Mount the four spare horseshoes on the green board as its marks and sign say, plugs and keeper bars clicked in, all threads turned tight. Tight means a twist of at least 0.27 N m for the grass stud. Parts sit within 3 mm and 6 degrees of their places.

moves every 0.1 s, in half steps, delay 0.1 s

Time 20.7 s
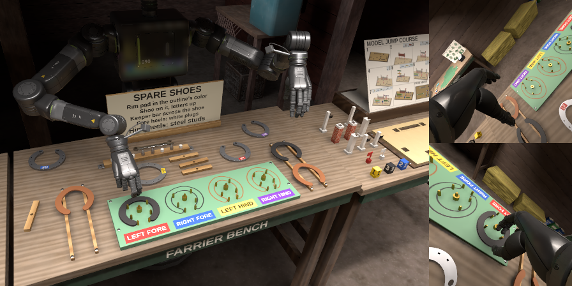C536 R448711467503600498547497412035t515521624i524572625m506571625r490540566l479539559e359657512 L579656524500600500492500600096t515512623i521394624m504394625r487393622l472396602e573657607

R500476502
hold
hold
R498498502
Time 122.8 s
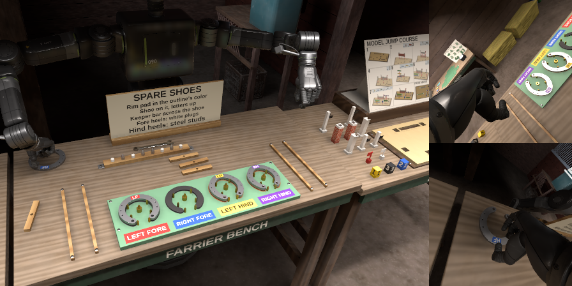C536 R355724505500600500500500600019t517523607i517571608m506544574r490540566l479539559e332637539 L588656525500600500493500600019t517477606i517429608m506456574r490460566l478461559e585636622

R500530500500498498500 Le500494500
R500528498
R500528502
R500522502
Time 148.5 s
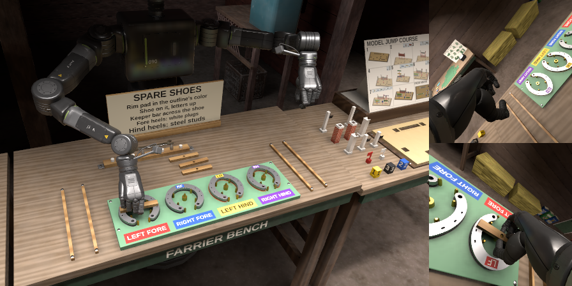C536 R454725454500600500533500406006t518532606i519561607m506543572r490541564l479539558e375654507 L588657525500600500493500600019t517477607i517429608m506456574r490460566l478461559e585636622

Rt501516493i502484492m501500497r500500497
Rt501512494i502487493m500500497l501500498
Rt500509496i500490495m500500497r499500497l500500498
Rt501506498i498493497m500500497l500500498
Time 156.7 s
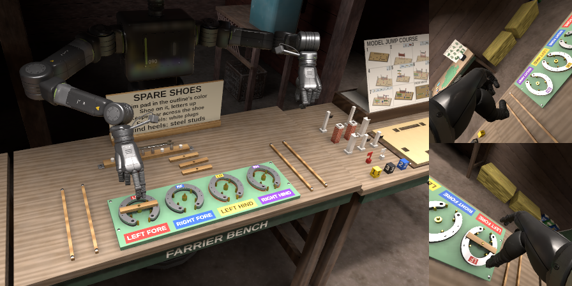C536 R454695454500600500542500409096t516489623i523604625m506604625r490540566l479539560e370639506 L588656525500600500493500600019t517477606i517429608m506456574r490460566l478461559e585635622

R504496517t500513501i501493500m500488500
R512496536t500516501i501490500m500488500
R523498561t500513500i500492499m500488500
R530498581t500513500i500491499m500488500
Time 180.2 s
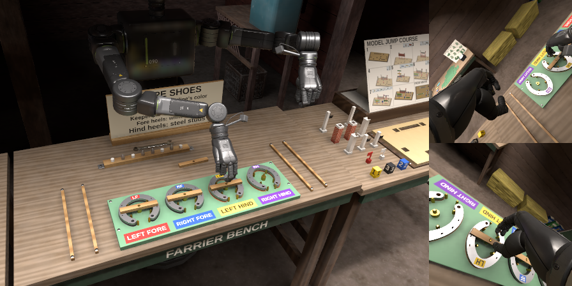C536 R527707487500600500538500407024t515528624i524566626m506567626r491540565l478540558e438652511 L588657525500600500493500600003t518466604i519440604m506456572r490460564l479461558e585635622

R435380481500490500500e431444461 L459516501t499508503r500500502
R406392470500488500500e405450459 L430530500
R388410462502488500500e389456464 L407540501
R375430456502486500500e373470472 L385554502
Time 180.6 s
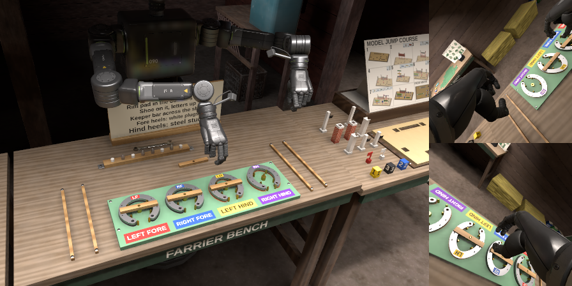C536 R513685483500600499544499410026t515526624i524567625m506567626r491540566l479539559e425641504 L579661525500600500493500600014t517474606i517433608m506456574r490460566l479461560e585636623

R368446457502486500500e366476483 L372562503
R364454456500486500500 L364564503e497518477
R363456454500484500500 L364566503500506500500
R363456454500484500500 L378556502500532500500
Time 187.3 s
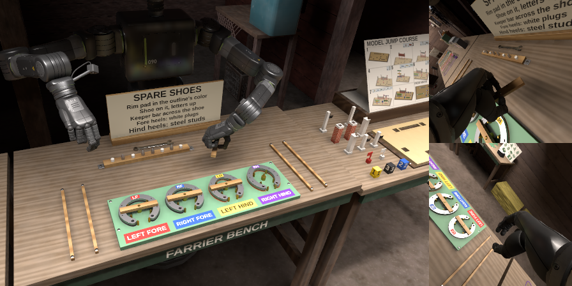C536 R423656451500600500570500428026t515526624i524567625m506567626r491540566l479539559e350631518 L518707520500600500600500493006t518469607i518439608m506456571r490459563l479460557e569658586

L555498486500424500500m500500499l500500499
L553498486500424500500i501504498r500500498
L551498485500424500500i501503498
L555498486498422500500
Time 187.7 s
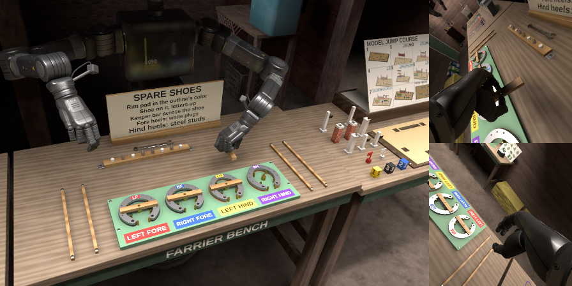C536 R423656451500600500570500428026t515526624i524567625m506567626r491540566l479539559e350631518 L529706516500600500590500545006t518469606i518439608m506456570r490459562l479460556e575656597

L555498486498424500500t500500499i500503499r500500501
L559498485500424500500m500500501l500500501
L562502482500424502500i500502499r500500502e511486523
L564504480500424502500t500499500i500503499r500500501e507492514
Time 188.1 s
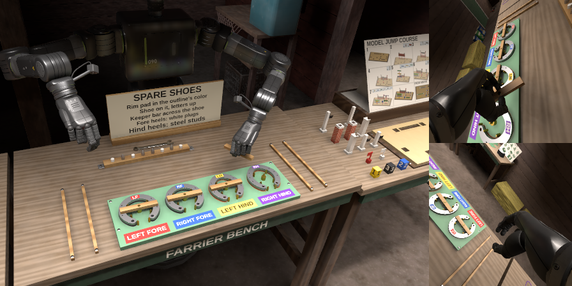C536 R423656451500600500570500428026t515526624i524567625m506567626r491540566l479539559e350631518 L541706512500600500554500584006t518469606i518440608m507456570r490459562l478460556e579655605

L567506479500424500500t500498499i501504498
L570514479500422500500t500497499m500500498r500499498l501500499
L570522479500424500500t500498499l501500498
L564534482500434500500t500499500i500503499
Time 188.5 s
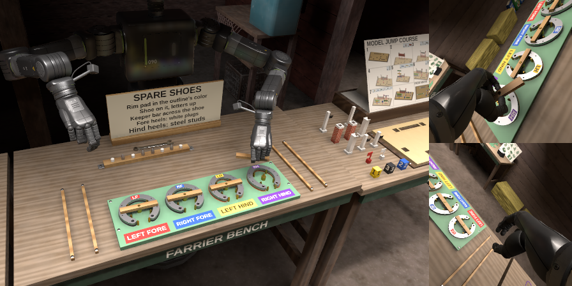C536 R423656451500600500570500428026t515526624i524567625m506567626r491540566l479539559e350631518 L554708508499600500504500600006t518469606i518440608m507456570r490459562l478460556e579655607

L550540487500444498500
L530542493500458498500m500500501r500500501l500500501
L515538497499470498500t500500499
L506524499498484500500m500500502r500501502l500500502
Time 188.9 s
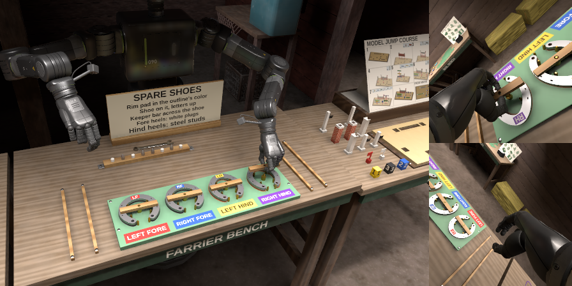C536 R423656451500600500570500428026t515526624i524567625m506567626r491540566l479539559e350631518 L565716505500600500465500594006t518469607i518439609m507457569r490459561l479460555e577659604

L501508502500494500500i501502499
Lm500500502
Li500502499r500500501l500500501
hold
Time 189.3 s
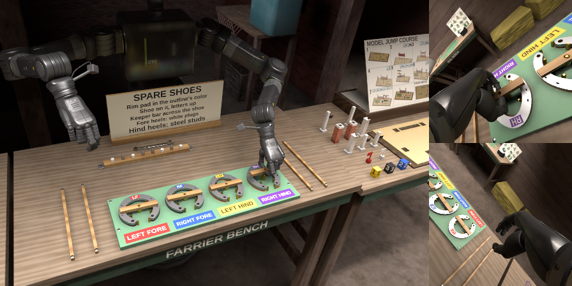C536 R423656451500600500570500428026t515526624i524567625m506567626r491540566l479539559e350631518 L565719504500600500459500591006t518469606i518440608m507457571r490460563l478460557e576661603

hold
L500504500498500500500
L500510498496502499500
L500516500496502499500
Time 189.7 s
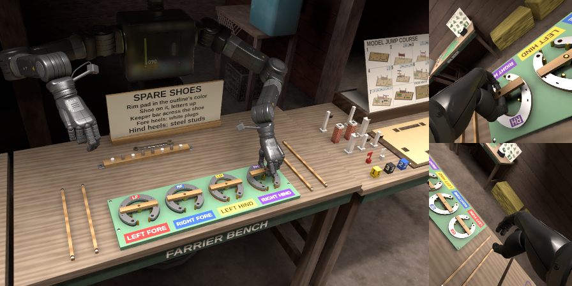C536 R423656451500600500570500428026t515526624i524567625m506567626r491540566l479539559e350631518 L565719504500600500459500591006t518469606i518440608m507457571r490459564l478460558e576662603

L500518500
L500518502
L501512502
hold
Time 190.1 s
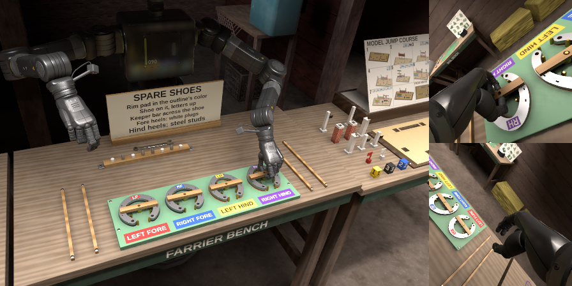C536 R423656451500600500570500428026t515526624i524567625m506567626r491540566l479539559e350631518 L565723504500600498460502591006t518469606i518440608m507457571r490459564l478460558e575663603

hold
hold
L500498502
L500500502i500501500
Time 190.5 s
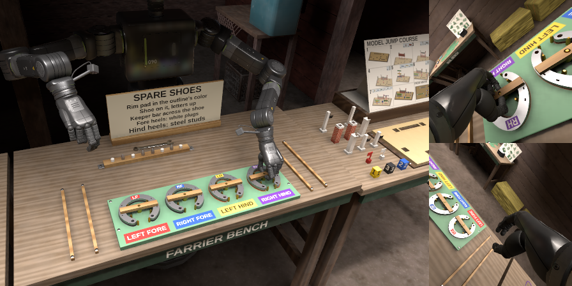C536 R423656451500600500570500428026t515526624i524567625m506567626r491540566l479539559e350631518 L565724504500600498460502591006t518469606i518440608m507457571r490459564l478460558e575664604

L500496502t500501500i500499500
L500490502t500502500
L500482502t500503500i500498500
L501478502t500503500i500497500e504486499
L501482502t499503500i499494500e504488499
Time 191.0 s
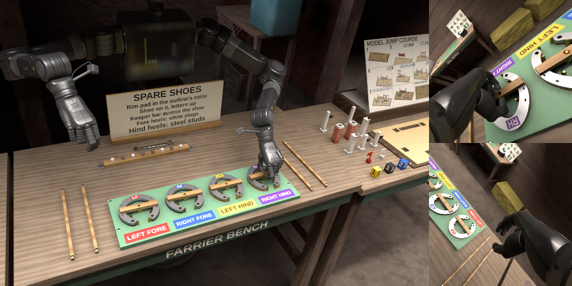C536 R423656451500600500570500428026t515526624i524567625m506567626r491540566l479539559e350631518 L565723504500600498460502591009t518471606i518438609m507457572r490459564l478460558e575663604

Lt499501500i499495499m500500501r500500501l500500501e502494499
Lm500500502r500500502
Li500500499
hold
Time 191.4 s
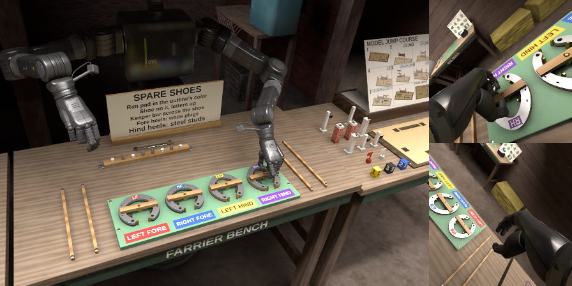C536 R423656451500600500570500428026t515526624i524567625m506567626r491540566l479539559e350631518 L565721504500600498460502591014t517474606i517432608m507457573r490460565l478460559e576662604

Lt500495500i500505500m500500501l501501501
L498498501502500500500
L498498501503500503500i500505500
Li501505500
Lt500499500i500505500
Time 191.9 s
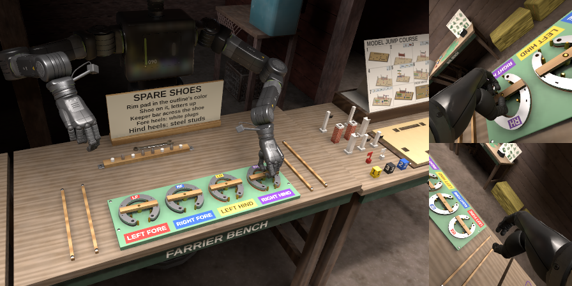C536 R423656451500600500570500428026t515526624i524567625m506567626r491540566l479539559e350631518 L565721504500600499460501591007t517469607i518437608m507457574r490460566l479461560e576662603

Lt500498500i500505500
Lt500497500i500505500
L500502502t501496500i501505500
L500508502i501505500
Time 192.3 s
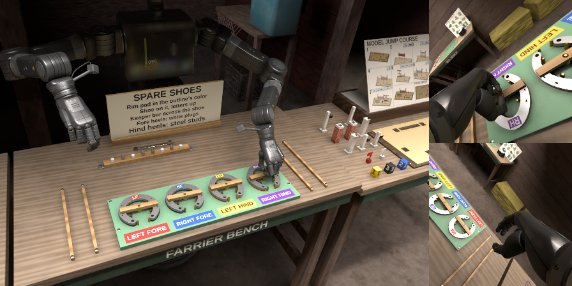C536 R423656451500600500570500428026t515526624i524567625m506567626r491540566l479539559e350631518 L565721504499600500460500591002t517467607i518443608m507457574r490460566l479461560e576662603

L499520504t500497500i500504500
L499524506t500497500i500503500
L498532510t500497500
L498540510t500497500
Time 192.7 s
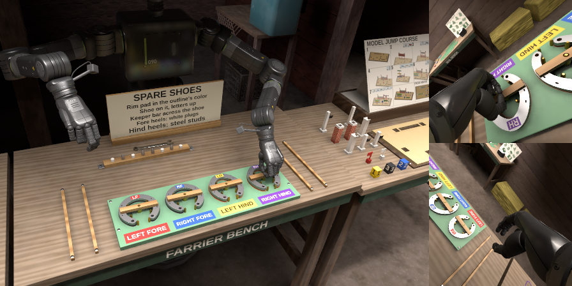C536 R423656451500600500570500428026t515526624i524567625m506567626r491540566l479539559e350631518 L565722503499600498459501591000t518463606i519448607m507457574r490460566l479461560e575662603

L497544512t500497501
L497544512
L497544512506500499500
L498534510i500501502
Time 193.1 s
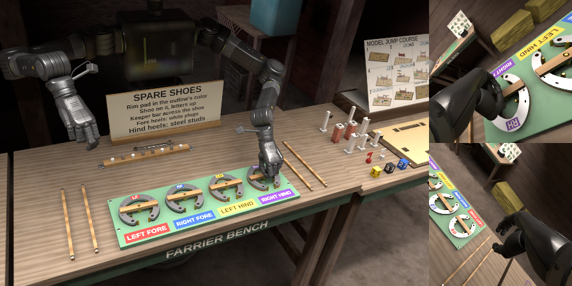C536 R422656452500600500570500429026t515526624i524567625m506567626r491540566l479539559e351631518 L565722503499600497459503591000t517460604i519448606m507457574r490460566l479461560e575663603

L500516508
L501506506t500498502
L501506506t500498501
Lt500499500i500501500
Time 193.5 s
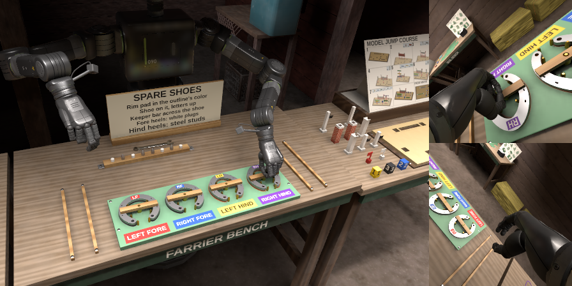C536 R423656451500600500570500428026t515526624i524567625m506567626r491540566l479539559e351631518 L565722503500600499459501591000t517460606i519448607m507457574r490460566l479461560e575663603

Lt501493496i501507496m500500498r500500498l500499498
Lt502487492i503512492m500500497r500500497l500500497
Lt502486491i503513491r500500498l501500498
L501500504t501493495i501506495l501500500
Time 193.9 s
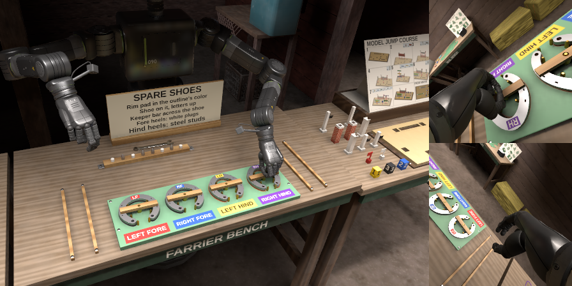C536 R423656451500600500570500428026t515526624i524567625m506567626r491540566l479539559e351631518 L565722504500600499459501591000t517459605i519449607m507457572r490460564l479461557e575663603

L501492504t500504500i499494500m499500502r500500502l500500502
L501482502t500513502i498485501
L501470502t500513501i498485502m500500502r500500502l500500502
L500454502t500511501m500500501e508476500
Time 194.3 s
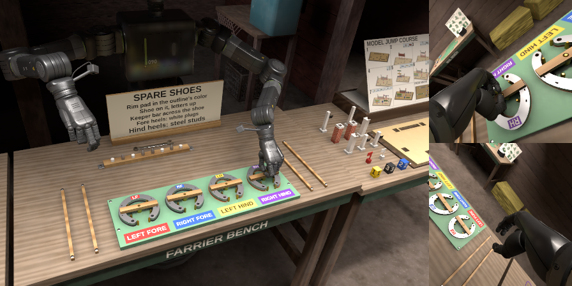C536 R423656451500600500570500429026t515526624i524567625m506567626r491540566l479539559e351631518 L565720504500600500459500591004t517467606i518439607m506457573r490460565l479461559e575662603

L500440502t500505500
L500426502
L501428502i500499500
L500450502
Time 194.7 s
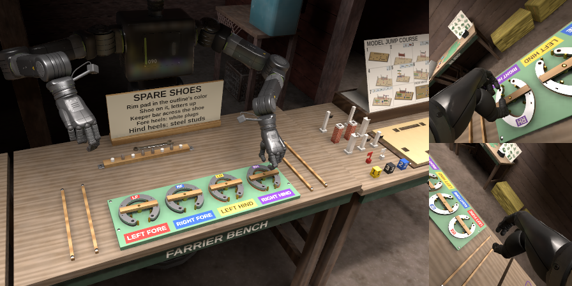C536 R423656451500600500570500428026t515526624i524567625m506567626r491540566l479539559e350631518 L565708504500600500459500591014t518474606i517433608m506457574r490460566l479461560e577657603

L499478504
hold
L501498502
hold
hold
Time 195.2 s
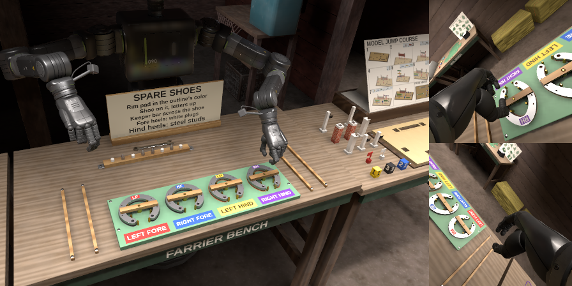C536 R423656451500600500570500428026t515526624i524567625m506567626r491540566l479539559e350631518 L565704504500600500459500591014t518474606i517432608m506457574r490460566l479461560e578655603

hold
hold
L498498501
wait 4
Rt500496501i500506502m500496497
Rt500484502i498518503m499484486
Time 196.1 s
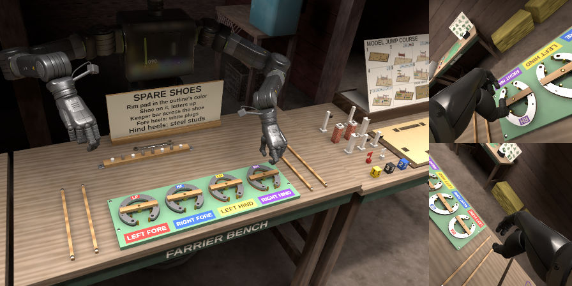C536 R423656451500600500570500428026t515526624i524567625m506567626r491540566l479539559e350631518 L565704504500600500459500591014t518474606i517432608m506457574r490460566l479461560e578655603

Rt500472500i495529500m499477468
Rt500468498i495530497m500482457
Rt500477497i494520496m501494467
hold
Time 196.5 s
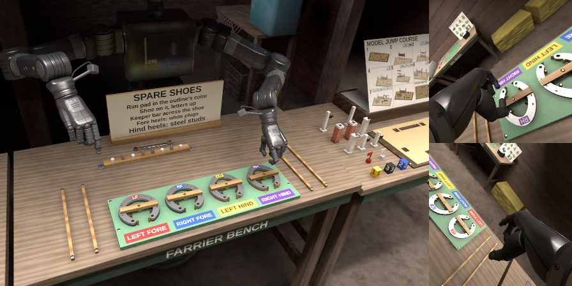C536 R423656451500600500570500428055t515500626i519597626m505543592r491540566l479539559e350631518 L565704504500600500459500591014t518474606i517432608m506457574r490460566l479461560e578655603

Rt500496499m501501494
hold
R501500506t500502501i499497501 L501496502
R502508517500494500500t500509501i499492501 L501480502500502500500
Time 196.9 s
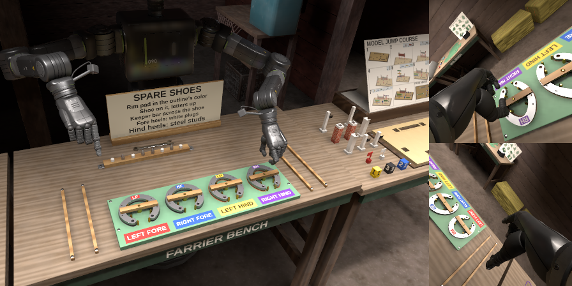C536 R423656451500600500570500428071t515488623i516604624m507544574r491540566l479539559e350631518 L565704504500600500459500591014t518474606i517432608m506457574r490460566l479461560e578655603

R505516530500486500500t500512501i499488501 L503458503500504500500
R509528549500476500500t500512500i500488497 L506430508500508500500
R512538562500466500500t500510497i500490492 L511410515500512500500
R513548577500452500500t500510490i501489484 L525388526498518500500e520448527
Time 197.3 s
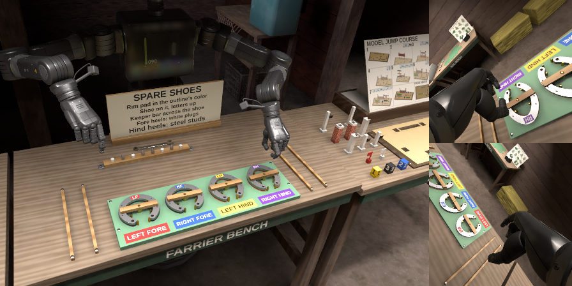C536 R424661458500600500578500437049t515502624i515589624m507544574r491540566l479539559e348632520 L566694504500600500463500593014t518474606i517432608m506457574r490460566l479461560e579652603

R515554586500442500500t501512483i501489485 L538380540500522500500
R515554588500436500500i502490491 L556384552500526500500
R515552584502434500500t500510491i501490497 L562396560500530502500
R515550577502432499500t500510497i501489500 L567412563500526502500
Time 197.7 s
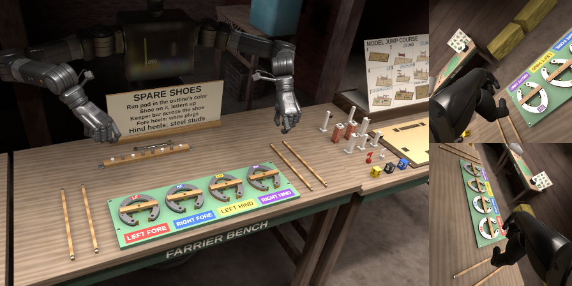C536 R427672474499600499596500473029t516516608i517574608m507544574r491540566l479539559e343635524 L574672513500600500478501598014t518474606i517432608m506457574r490460566l479461560e583642611

R515548575502430499500t501511499i500495500 L564426560500520500500
R512548573500428500500i500498500 L554442552500514500500
R512546573500430500500t500499499i500497498m500500499e513512489 L538460540500510500500
R512546571500430500500t499494500i500498500m499500500e518512484 L519478523
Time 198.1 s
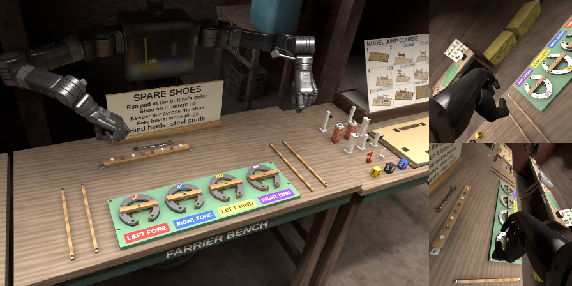C536 R430682489500600500598500521013t517527606i517567608m507544574r491540566l479539559e343639524 L586658523499600499491501600014t518474606i517432608m506457574r490460566l479461560e585637621

R512546571500430500500t500500501 L506490508
R512548571500430500500t501503501m500500501
R511550575502430500500t501504500
R513554575502432500500i500499499
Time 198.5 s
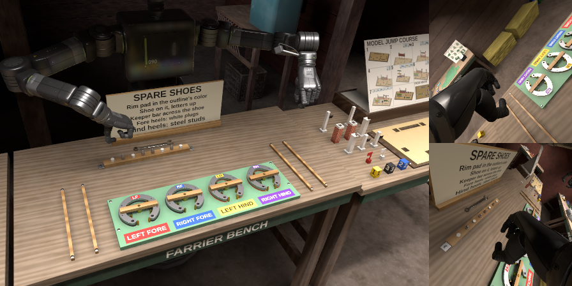C536 R433691503500600499577500564014t517526607i517565608m506544574r491540566l479539559e348642521 L588657525500600499493501600014t518474606i517432608m506457574r490460566l479461560e585636622

R513560577500432500500t500506497i501492497m500500498r499500499l500500499
R513566577500434500500t500501500i500499500m499500500r500500501l500500501
R512568573500438500500t500503499i500498499m500499500r499500500l500501500e544532477
R508570561500448500500t500499501i499504501m500500501r500500501l500500501
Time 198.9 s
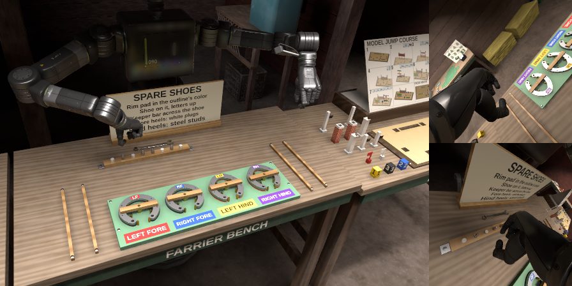C536 R435704518500600500540500592008t517530606i518562607m506544573r490540566l479539559e355649516 L588657525500600499492501600014t518474606i517432608m506457574r490460566l479461560e585636622

R506568546500458500500
R503560530500470500500
R501544515500480500500
R499524504500490500500
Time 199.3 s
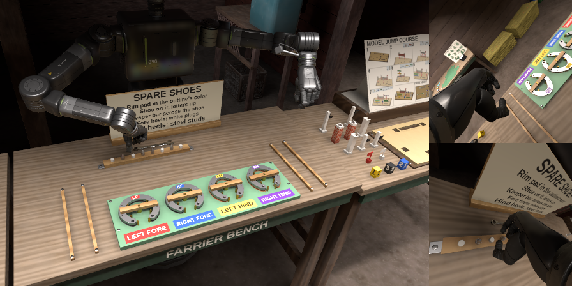C536 R437717526500600500513500599010t517529606i518565607m506544574r490540566l479539560e363656514 L588657525500600499492501600014t518474606i517432608m506457574r490460566l479461560e585636622

R498508501
hold
hold
hold
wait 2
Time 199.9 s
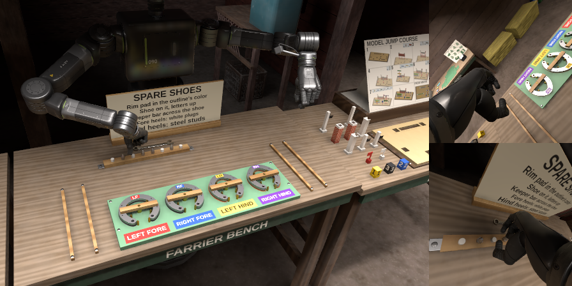C536 R437720527500600500510500599010t517529606i518565607m506544574r490540566l479539560e364657513 L588657525500600499492501600014t518474606i517432608m506457574r490460566l479461560e585636622

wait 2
R498508501
R498516500
R500522500500500498500
R500524500
R498526501
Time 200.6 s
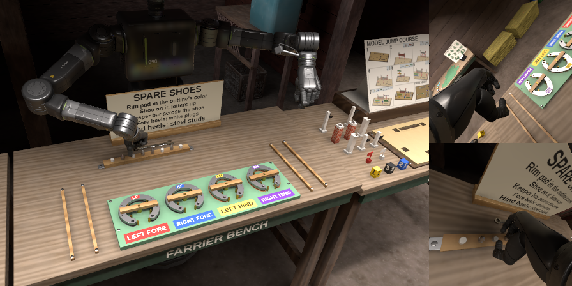C536 R437722526500600500510500599010t517529606i518565607m506544574r490540566l479539560e365658514 L588657525500600499492501600014t518474606i517432608m506457574r490460566l479461560e585636622

R498526501
R498520501
R500512502
R498506501
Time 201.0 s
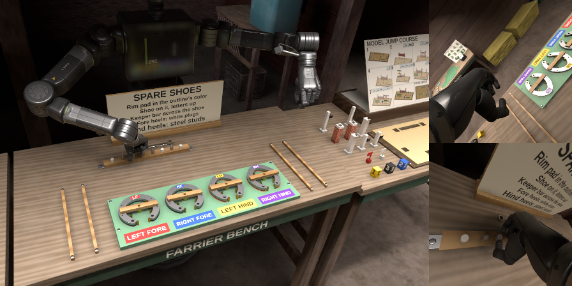C536 R437728527500600500510500599010t517529606i518565607m506544574r490540566l479539560e365661514 L588657525500600499492501600014t518474606i517432608m506457574r490460566l479461560e585636622

hold
hold
hold
Rt500505500i500496500
hold
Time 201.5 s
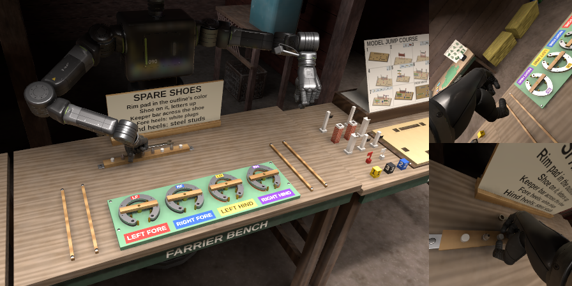C536 R437728527500600500510500599010t517529606i518565607m506544574r490540566l479539560e365661514 L588657525500600499492501600014t518474606i517432608m506457574r490460566l479461560e585636622

Ri500495500
Ri500495500
Ri500495500
Rt500498499i500499499
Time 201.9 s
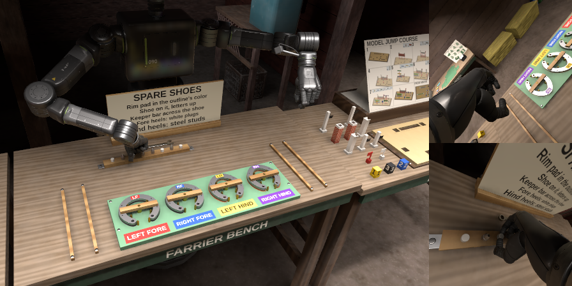C536 R437728527500600500510500599003t517534606i518560608m506543574r490540566l479539560e365661514 L588657525500600499492501600014t518474606i517432608m506457574r490460566l479461560e585636622

Rt501502498i501498498m500500498r500500498l500500498
Rt501505497i501495497m500500497r500500497l501500497
Rt501506497m500500497r500500497
Rt501507498i501493497m500500497r500500497l501501497
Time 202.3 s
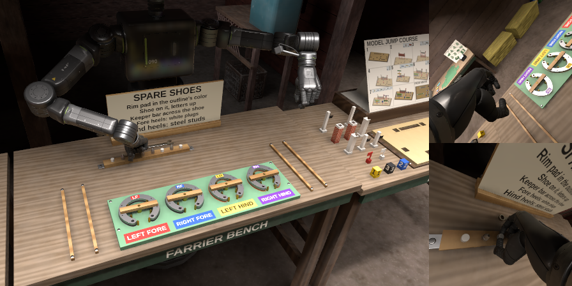C536 R437728527500600500510500599002t518534605i519559607m506544572r490540564l479539558e365661514 L588657525500600499492501600014t518474606i517432608m506457574r490460566l479461560e585636622

R500492500m500500497r500500497
R500482500m500500497r500500497l500500498
R500466500i501492497m500500497r500500497l500500498
R498450500500502500500m500500497l500500498
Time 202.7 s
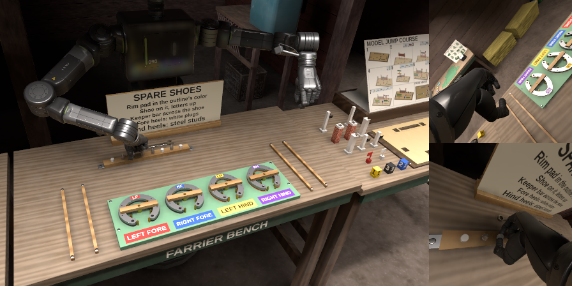C536 R437726526500600500510500599002t518534606i518558608m506544568r490540561l479540555e365661514 L588657525500600499492501600014t518474606i517432608m506457574r490460566l479461560e585636622

R503438486500510500500m500500497r500501497l500501498e491470494
R511436463500522500500e494468492
R524444434500538500500m500501498l500501498e498472491
R533460409500552500500m500501498r500501499e506484491 L498498501
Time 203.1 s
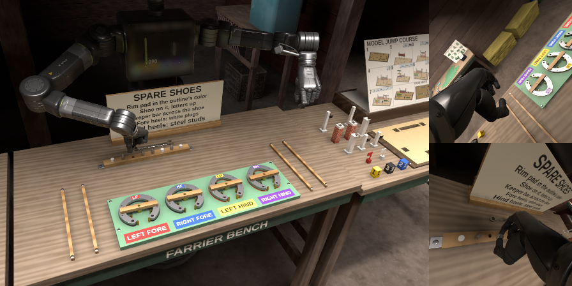C536 R439715522500600500520500598002t518534606i518558608m506544565r490541558l479541552e364655513 L588657525500600499492501600014t518474606i517432608m506457574r490460566l479461560e585636622

R539474394500560500500e512490491
R539486392500564500500e514494491
R537494396500568500500r499501499l500501500
R535496401498570500500
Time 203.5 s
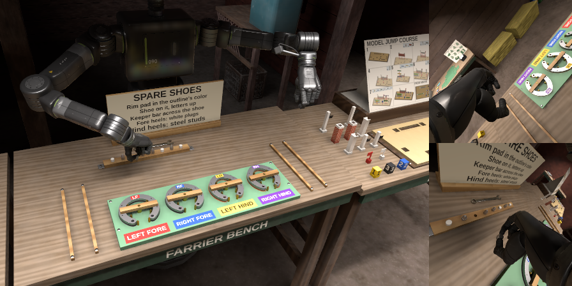C536 R447710501500600501559500581002t518534606i518558608m506545563r490541557l478541551e366653511 L588657525500600499492501600014t518474606i517432608m506457574r490460566l479461560e585636622

R535498403498572500500
R534498405498570500500
R535500403498572500500
R535500401498570500500e528492486 L498498501
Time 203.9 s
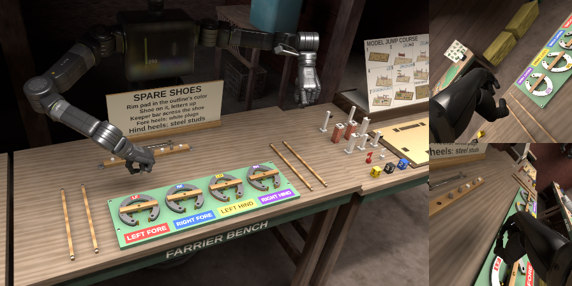C536 R454710481500600501590500544002t518534606i518558608m506545563r490542556l478542551e370654510 L588657525500600499492501600014t518474606i517432608m506457574r490460566l479461560e585636622

R538504398498568500500
R540506390498566500500
R539516396498560500500
R534522407498550500500
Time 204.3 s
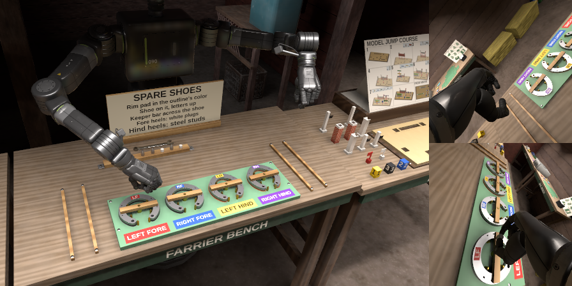C536 R462711460500600501600500498002t518534606i518558608m506545563r490542556l478542551e377653507 L587657525500600499492501600014t518474606i517432608m506457574r490460566l479461560e585636622

R526532432496538499500
R516536457496526499500
R507532479498516501500
R501518494
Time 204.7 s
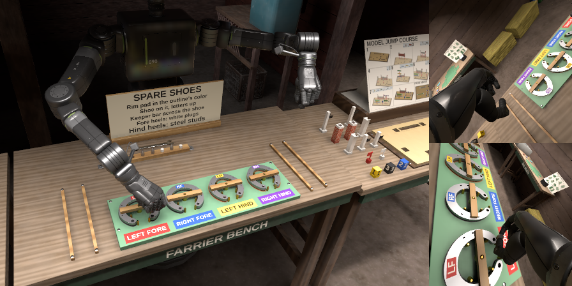C536 R467717447501600501597500474002t518534606i518558608m506545563r490542556l478542551e388655505 L588657525500600499492501600014t518474606i517432608m506457574r490460566l479461560e585636623

hold
hold
hold
R498510501
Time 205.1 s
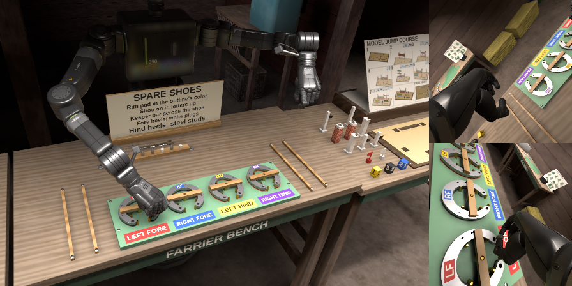C536 R467719447500600500596500473002t518534606i518558608m506545563r490542556l478542551e389656505 L588657525500600499492501600014t518474606i517432608m506457574r490460566l479461560e585636623

R498520501498500500500t500507497i502492495r500501499
R498524501
R498518501
R500510502
